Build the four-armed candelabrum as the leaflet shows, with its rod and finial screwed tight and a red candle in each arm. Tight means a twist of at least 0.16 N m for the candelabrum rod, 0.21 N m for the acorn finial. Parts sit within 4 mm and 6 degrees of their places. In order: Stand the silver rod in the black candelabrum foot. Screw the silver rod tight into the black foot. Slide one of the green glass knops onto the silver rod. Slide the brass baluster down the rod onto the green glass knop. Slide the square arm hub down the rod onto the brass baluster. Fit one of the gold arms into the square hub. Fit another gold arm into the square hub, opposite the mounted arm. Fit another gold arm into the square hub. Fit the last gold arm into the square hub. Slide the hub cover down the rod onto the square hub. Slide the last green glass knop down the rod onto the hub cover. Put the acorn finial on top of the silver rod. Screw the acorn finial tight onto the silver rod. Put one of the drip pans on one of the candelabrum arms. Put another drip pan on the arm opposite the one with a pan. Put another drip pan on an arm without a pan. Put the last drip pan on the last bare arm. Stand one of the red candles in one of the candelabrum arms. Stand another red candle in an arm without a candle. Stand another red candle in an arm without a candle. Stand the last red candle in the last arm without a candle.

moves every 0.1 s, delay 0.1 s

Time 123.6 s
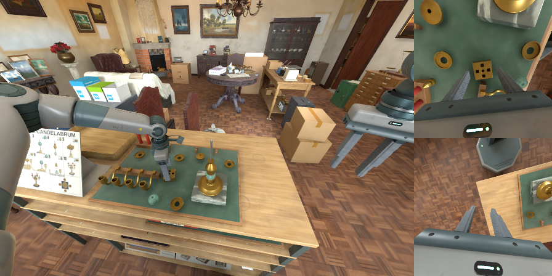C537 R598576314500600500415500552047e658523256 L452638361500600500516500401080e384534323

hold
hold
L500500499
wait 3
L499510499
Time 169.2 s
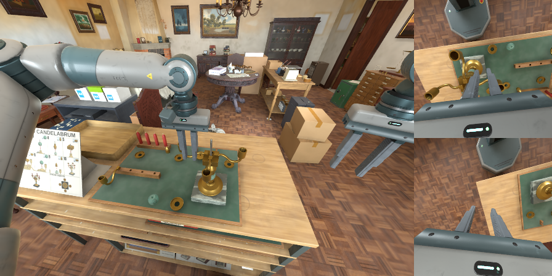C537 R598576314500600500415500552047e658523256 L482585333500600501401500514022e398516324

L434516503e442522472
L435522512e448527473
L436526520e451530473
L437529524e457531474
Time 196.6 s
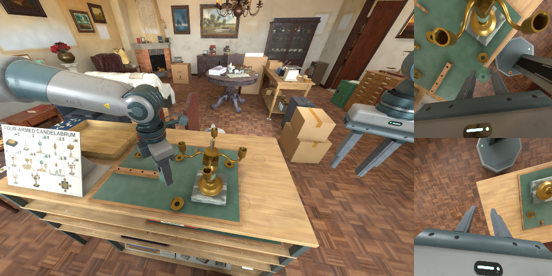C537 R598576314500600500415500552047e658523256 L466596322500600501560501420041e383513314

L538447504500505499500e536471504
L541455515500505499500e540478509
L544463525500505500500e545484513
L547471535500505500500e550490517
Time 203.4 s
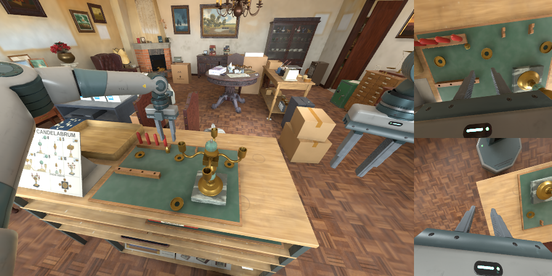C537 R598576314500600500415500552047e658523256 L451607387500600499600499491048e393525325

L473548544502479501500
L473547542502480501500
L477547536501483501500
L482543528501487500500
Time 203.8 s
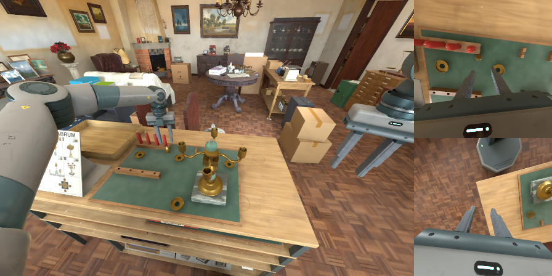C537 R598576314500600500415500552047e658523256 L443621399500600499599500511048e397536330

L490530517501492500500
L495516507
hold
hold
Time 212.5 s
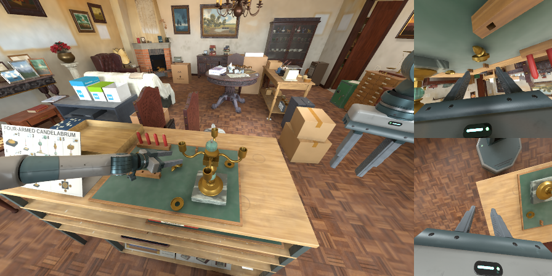C537 R598576314500600500415500552047e659523256 L460630380558550564427500568077e353565295

hold
hold
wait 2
L501499500
hold
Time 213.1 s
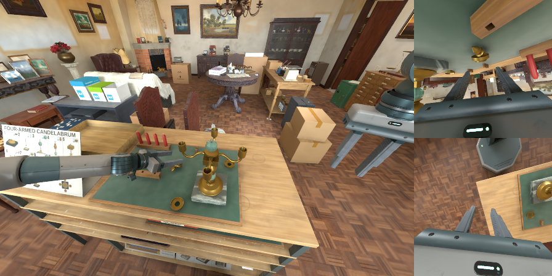C537 R598576314500600500415500552047e659523256 L460630380559550564426500568077e353566295

hold
hold
hold
L500511498
L501522498
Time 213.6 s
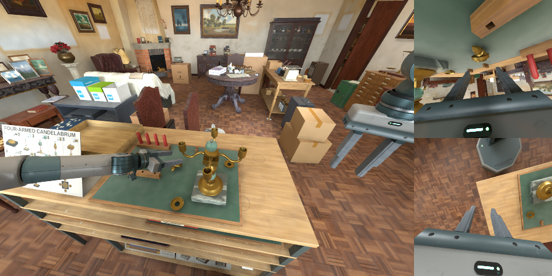C537 R598576314500600500415500552047e659523256 L460630380558550564426500568077e353566295

L501531498
L500531499
L499526499
L499520499
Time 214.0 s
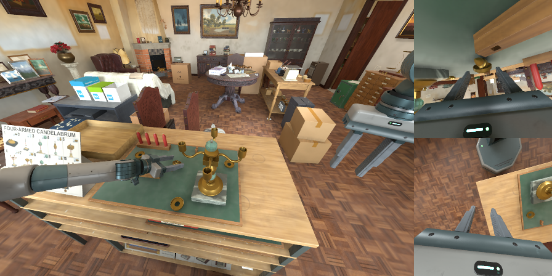C537 R598576314500600500415500552047e659523256 L460640380559550563427500568077e354574294

L499512499
hold
hold
L500499499500500500472
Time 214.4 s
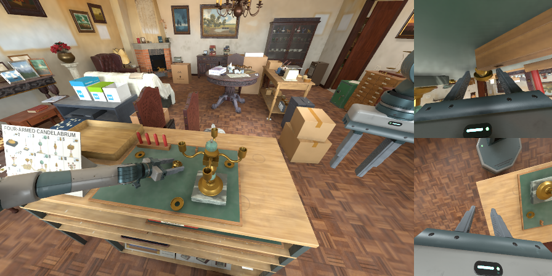C537 R598576314500600500415500552047e659523256 L460644380559550564426500568077e354581293

hold
hold
hold
hold
L500499500501500500491
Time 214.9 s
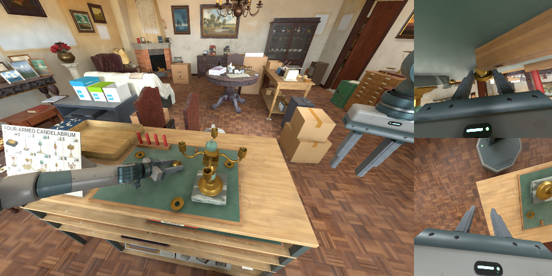C537 R598576314500600500415500552047e659523256 L460644380559550564426500568055e354581293

hold
hold
hold
hold
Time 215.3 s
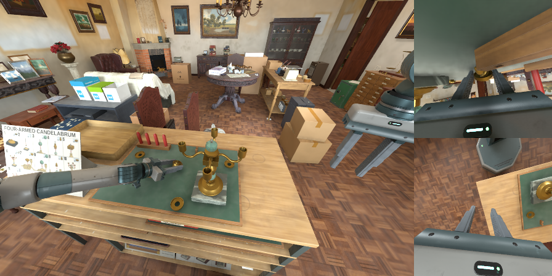C537 R598576314500600500415500552047e659523256 L460644380559550564426499568055e354581292

L500490499e499499499
L500481499e497497497
L500474499e496494497
L500472499498499500500e497492499
L500474501494494500500e501488506
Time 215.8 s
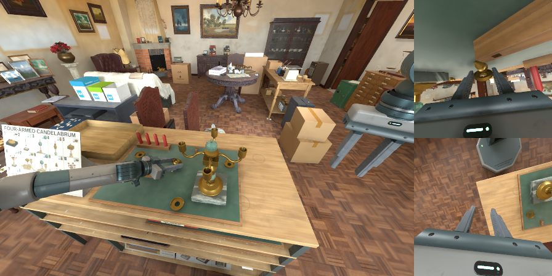C537 R598576314500600500415500552047e659523256 L460641380558550564426500568055e353581291

L500476502488489501500e506485514
L501480505480481503500e514478528
L501483506474476504500
L501484507470472505500
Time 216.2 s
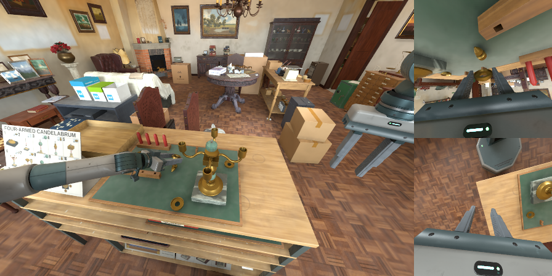C537 R598577314500600500415500552047e659523256 L460632381551558564419506559055e355576295

L500485506468471505500
L500485506468470505500
L501485505468471505500
L501486505470471503500
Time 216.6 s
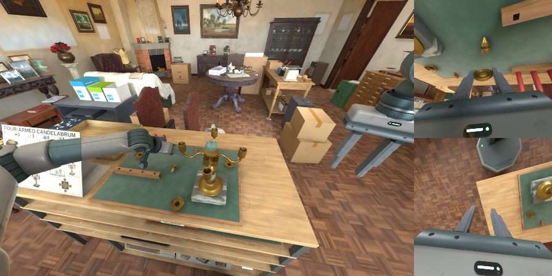C537 R598577314500600500415500552047e658523256 L460628384529580552405517526055e365567309

L502488505471472501500
L502490505472472498500
L502492506473473495500
L502494507474473492500
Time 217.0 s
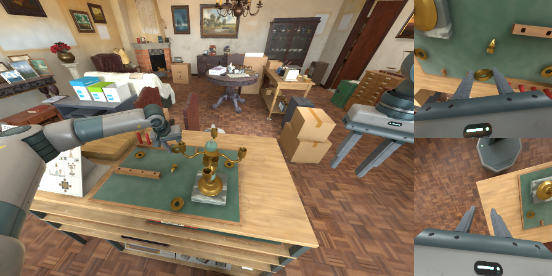C537 R598577314500600500415500552047e658523256 L461624386514595529402518488055e379561321

L502497507475474489500
L502500507476474486500
L502502507477474483500
L502504507478473480500
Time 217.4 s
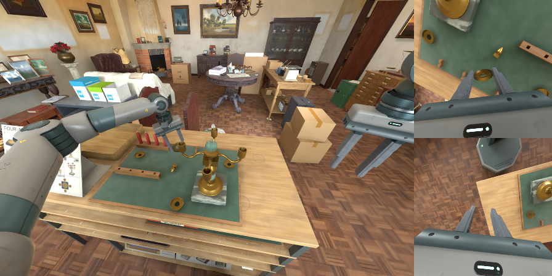C537 R598577314500600500415500552047e658523256 L462623388519598504413519454055e387561326

L502506507479473477500
L502508508481473474500
L502510508482472472500
L502512509484471470500
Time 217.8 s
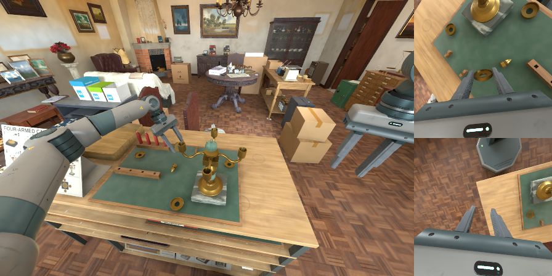C537 R598577314500600500415500552047e658523256 L463625391544589490437522425055e387568326

L502512509485471470500e481540479
L501513509486471470500
L502512509486471470500
L502514509486470469500
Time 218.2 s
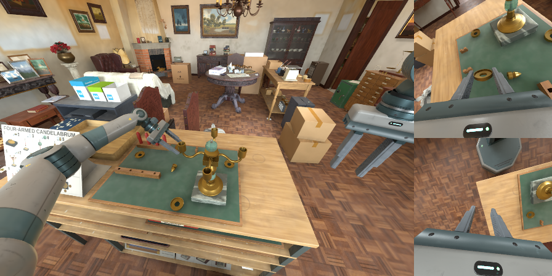C537 R598576314500600500415500552047e659523256 L464629394573568494473521406055e381581319

L501515509486471469500
L500516508488474473500
L499517507490479478500
L499520504494486486500
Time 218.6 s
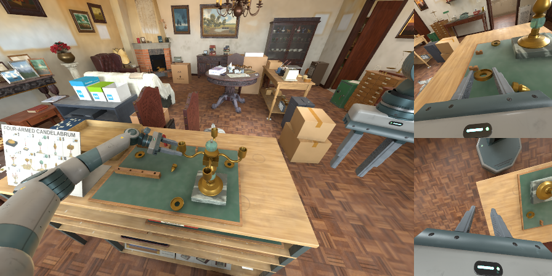C537 R598576314500600500415500552047e659523256 L465634397591540513510508401055e375597309

L500521501
L501515500499497497500
hold
L500502499
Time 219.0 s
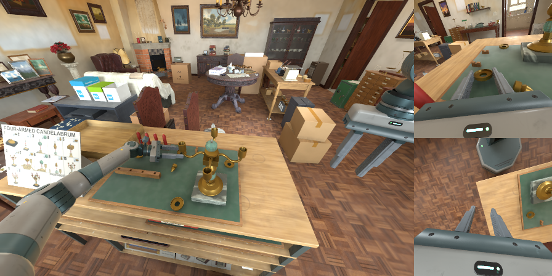C537 R598576314500600500415500552047e659523256 L465641399593529522523500403055e376605304

hold
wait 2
L500501499
L500503499
L500505499
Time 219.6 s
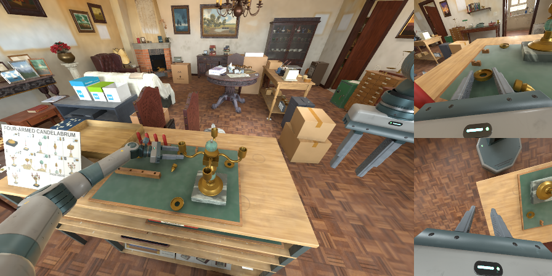C537 R598576314500600500415500552047e659523256 L465641399593529522523500403055e376606304

L499505499500500500517
hold
hold
hold
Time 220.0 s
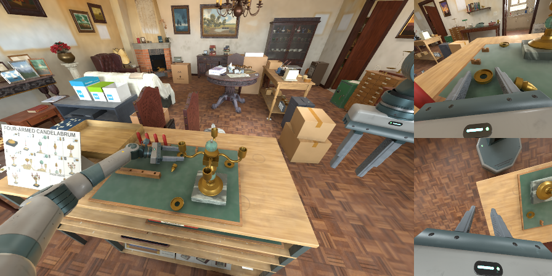C537 R598576314500600500415500552047e659523256 L465643399593529522523500403072e377607304

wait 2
L500486499
L500474499500499500500
L499467497498496502500
L497470492495492505500
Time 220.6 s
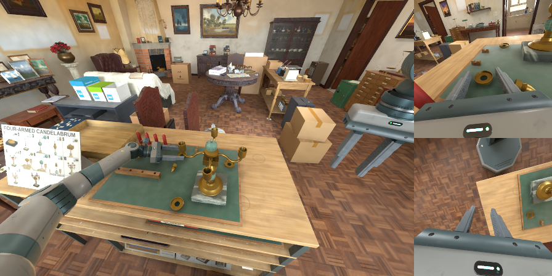C537 R598576314500600500415500552047e659523256 L465640399593529523524500403072e376605304

L496479488492487508500
L494488485490482511500
L493494482489480512500e467445492
L493496483490481511500
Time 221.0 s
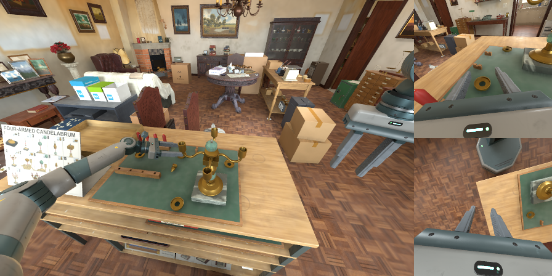C537 R598576314500600500415500552047e659523256 L464633396587539532536495407072e366595300

L494497485491483510500
L495498486491485508500
L496498487492487508500
L496498487492487507476
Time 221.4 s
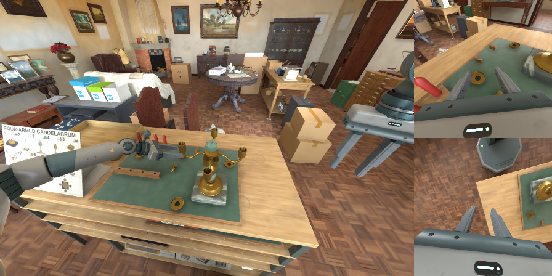C537 R598577314500600500415500552047e659523256 L462633392574551543554492416072e358576300

L496499486491486509500e500482504
L494499484489483510500e501497502
L493499484488480512500e505505505
L491498482487476514500e509501511
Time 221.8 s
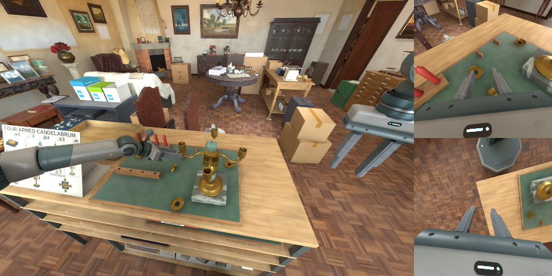C537 R598577314500600500415500552047e659523256 L461633387560564548568490428048e357568301

L491498478485471518500e521494525
L490500476484469519500e529490533
L491506479486473516500e530493532
L493510485490481512500
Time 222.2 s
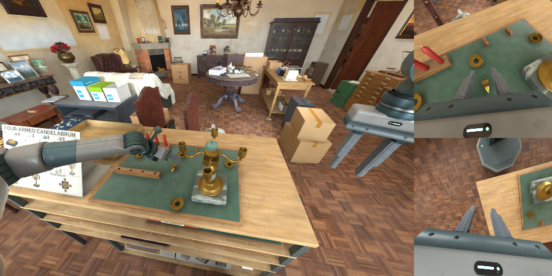C537 R598576314500600500415500552047e659523256 L458633380532580550588494453048e362567306

L495509491494489507500
L498505495
hold
hold
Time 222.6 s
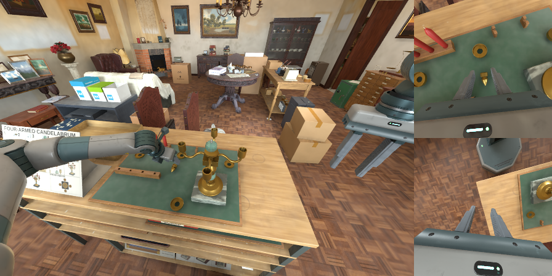C537 R598577314500600500415500552047e658523256 L456635377515587547595500469048e367567312

hold
L501512499500501500500
L501524499
L501529499
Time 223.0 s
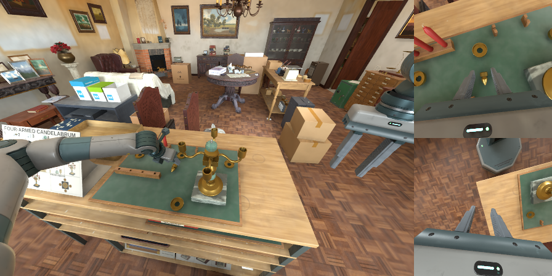C537 R598577314500600500415500552047e658523256 L456637377515587546595500469048e368567312

L500525499
L500515499
hold
L499502499
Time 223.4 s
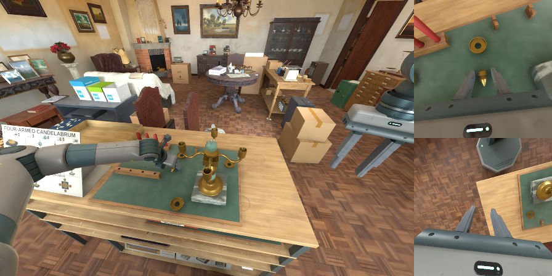C537 R598577314500600500415500552047e659523256 L456645377515587546595500469048e369572312

L499500499500501500460
L499500499500501500460
L499499499500500500473
hold
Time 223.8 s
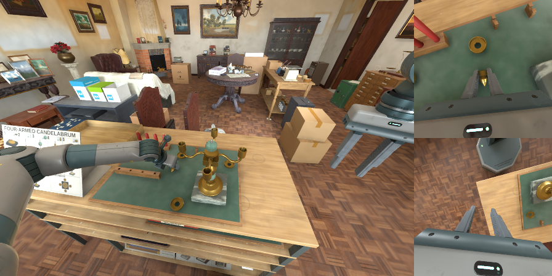C537 R598577314500600500415500552047e658523256 L456646377515587546595500468025e369573312

hold
hold
L500486499e500491502
L500472499e498483502
L502459499498499500500e502475506
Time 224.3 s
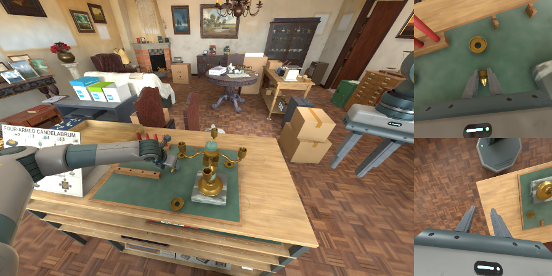C537 R598577314500600500415500552047e658523256 L456646377515587546595500468025e369572312

L506454498494497500500
L515451497486493499500
L523450496479488499500
L530447495473485499500
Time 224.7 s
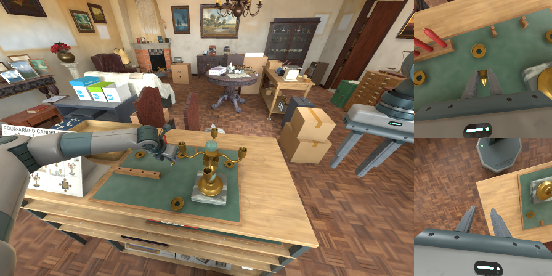C537 R598576314500600500415500552047e659523256 L458631376514590541596498471025e370563315

L533446494470484500500
L534444494469484500500
L534444494470484499500
L534444494470484499500
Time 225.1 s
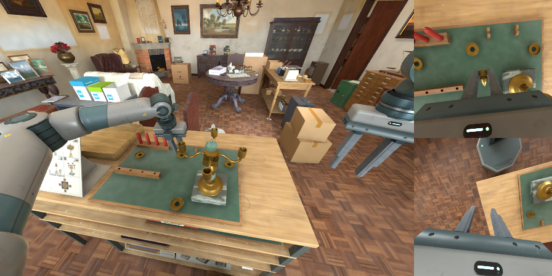C537 R598577314500600500415500552047e658523256 L468614375510599513599491491025e386552326

L533445494470484499500
L533445494470484499500
L532447494470484499500e562473516
L532450491471484498500e557471511
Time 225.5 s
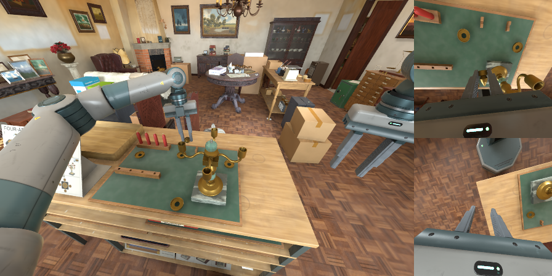C537 R598577314500600500415500552047e658523256 L478599374511598484599490510025e405544334

L530452487472484496500e549473508
L528457480472484494500e533487504
L526462474473483492500
L525468466473483489500
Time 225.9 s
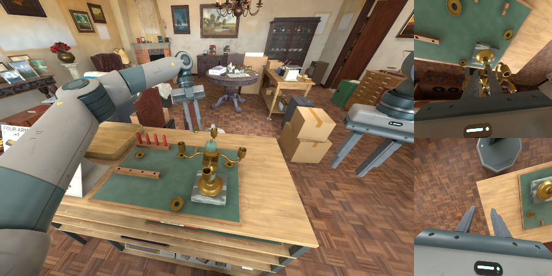C537 R598577313500600500415500552047e658523256 L489581370521585452594495533025e420535337

L523473460473483487500
L522477455473483484500
L521479452474483484500
L519481453475483484500
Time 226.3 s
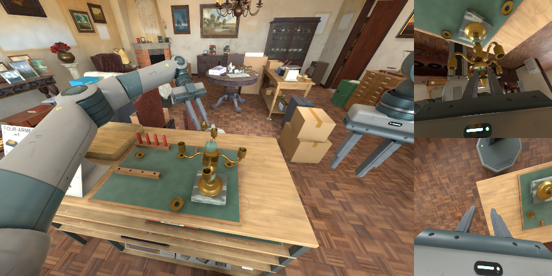C537 R598577313500600500415500552047e658523256 L498572358542564436585496552025e415541337

L516485457478485486500
L511496468483489489500e468536490
L506505481490493493500e481529493
L503509491
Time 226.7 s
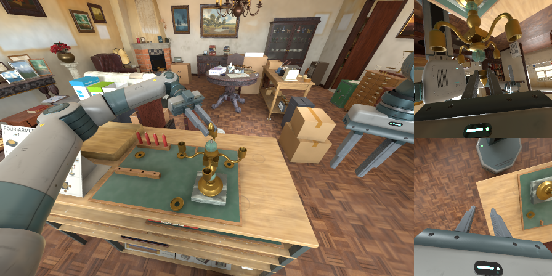C537 R598577314500600500415500552047e658523256 L504567344562539432575499567025e400552333

hold
hold
hold
hold
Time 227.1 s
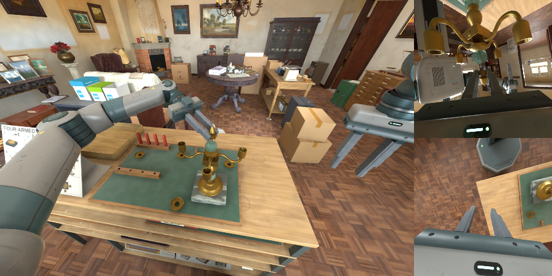C537 R598577314500600500415500552047e658523256 L505569342565534432573499569025e398557332

hold
hold
L498499499
L497499498
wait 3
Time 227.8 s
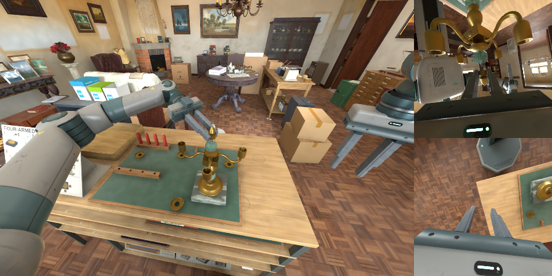C537 R598577314500600500415500552047e658523256 L505569342565534432573499569025e397557332

hold
L499502500
L499504500501500501500
L499507500
L499507500
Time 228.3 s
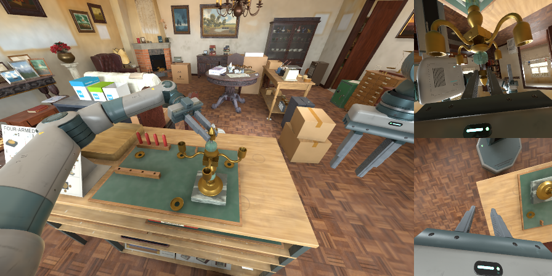C537 R598577314500600500415500552047e658523256 L505570342565535432573499569025e397557332

L499508499
L499508499
hold
hold
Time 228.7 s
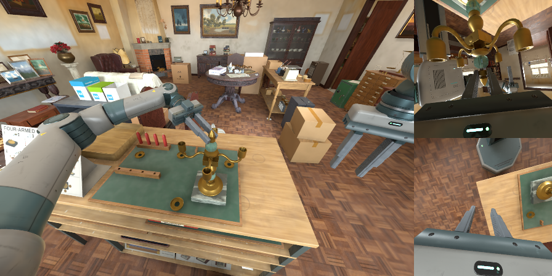C537 R598577314500600500415500552047e658523256 L505573342564535432573500569025e398558332

hold
L499501499500500500515
hold
hold
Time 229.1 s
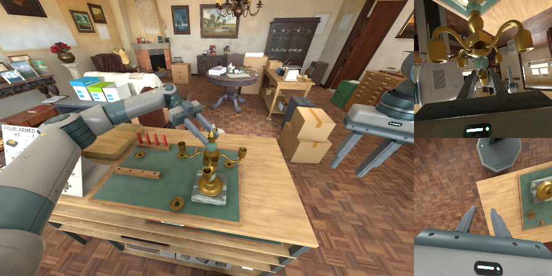C537 R598577314500600500415500552047e658523256 L505574343564535432573500569040e398558332

L499499499
L499499499504500503500
L499499499511500510500
L499499499517500516500
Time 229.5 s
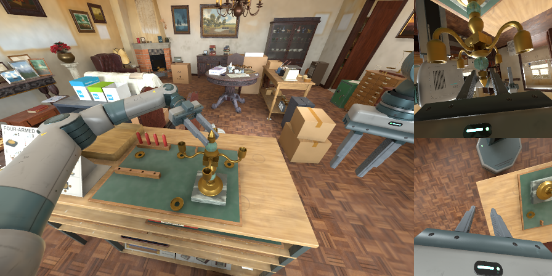C537 R598577314500600500415500552047e658523256 L505574343564536432573500569040e398558332

L498500499521500519500
L498500499522500521500
L498500500522500521500
L498500500522499521500
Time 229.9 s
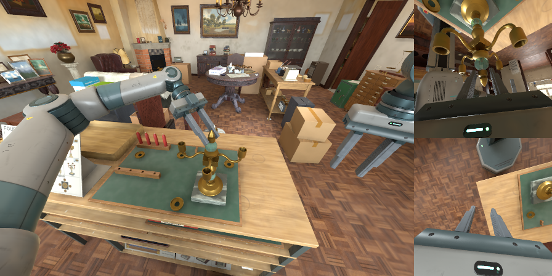C537 R598577314500600500415500552047e658523256 L505574343553564444573500569040e399544332

L498500500522500521500
L497499500523500520500
L497499500523500521500
L497499500522500521500
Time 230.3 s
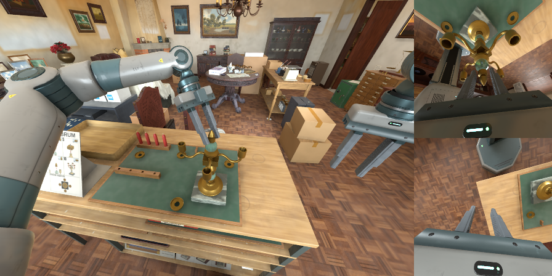C537 R598577314500600500415500552047e658523256 L504574343535586463573500569040e404528331

L497499500522500521500
L498500500522500520500
L497500500522500520500
L498499500518500517500
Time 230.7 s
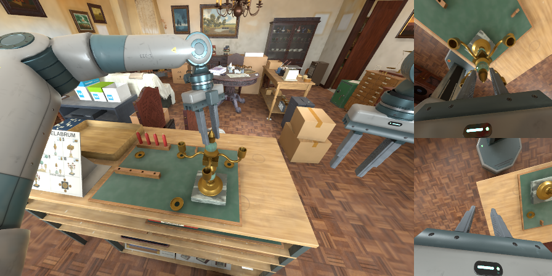C537 R598577314500600500415500552047e658523256 L504574343515597484573500569040e412513328

L498498500512500511500
hold
hold
hold
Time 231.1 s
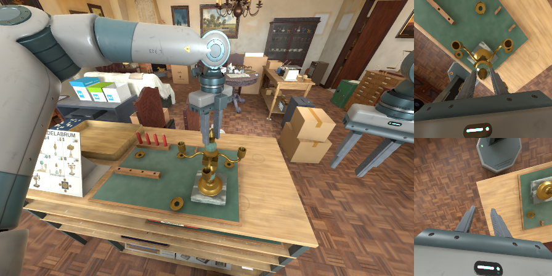C537 R597577314500600500415500552047e658523256 L503574344500600500573500569040e420504326

hold
hold
hold
hold
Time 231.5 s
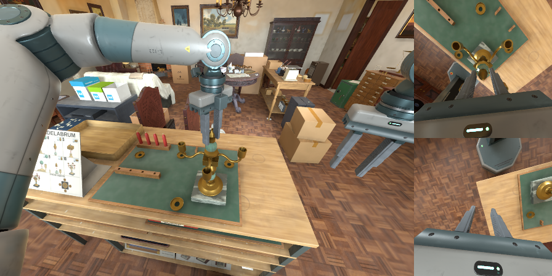C537 R598577314500600500415500552047e658523256 L504574344500600500573500569040e420504326

L499499498
L499499498
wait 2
L499499499500500500460
L499499499
hold
